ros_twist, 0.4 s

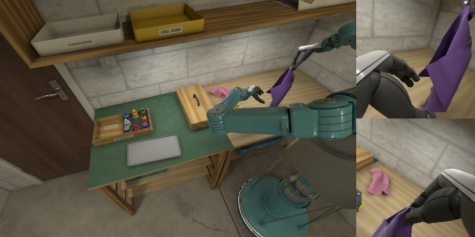R 474 -111 1113, -6 35 -93, 99 13 -2, 0, tips 13 42 126, 17 54 126, 2 47 126. L 445 51 962, -34 -76 -56, -89 45 -6, 59, tips 15 -10 125, 21 -84 125, 4 -84 126. Base. Camera -122 687 1609, 65 -14 -75, -28 -96 -6

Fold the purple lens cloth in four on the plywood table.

right_twist: {linear: {x: 0.006, y: 0.001, z: 0.041}, angular: {x: -0.26, y: -0.04, z: -0.18}}
right_gripper: {position: 0.000}
right_thumb: {thumb_x: 0.000, thumb_y: 0.000, thumb_z: 0.000}
right_index: {index_x: 0.000, index_y: 0.000, index_z: 0.000}
right_middle: {middle_x: 0.000, middle_y: 0.000, middle_z: 0.000}
left_twist: {linear: {x: 0.022, y: -0.012, z: -0.042}, angular: {x: -0.43, y: 0.23, z: 0.39}}
left_gripper: {position: 0.060}
left_thumb: {thumb_x: 0.000, thumb_y: 0.000, thumb_z: 0.000}
left_index: {index_x: 0.000, index_y: 0.000, index_z: 0.000}
left_middle: {middle_x: 0.000, middle_y: 0.000, middle_z: 0.000}
cmd_vel: {linear: {x: 0.000, y: 0.000}, angular: {z: 0.000}}
